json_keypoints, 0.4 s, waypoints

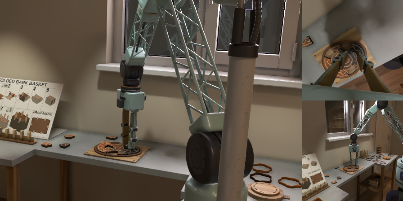R 496 -534 55, 0 0 -100, -77 63 0, 43. Base. Camera -64 946 586, 29 -93 -21, -95 -31 5
{"arm": {"points": [496.2, -533.6, 175.0, 521.0, -553.7, 55.1, 472.0, -513.8, 54.9]}, "base": [0.0, 0.0, 0.000]}

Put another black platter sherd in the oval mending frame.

{"arm": {"points": [496.5, -535.0, 168.8, 519.0, -553.5, 48.7, 473.7, -516.4, 48.8]}, "base": [-0.4, 0.0, 0.000]}
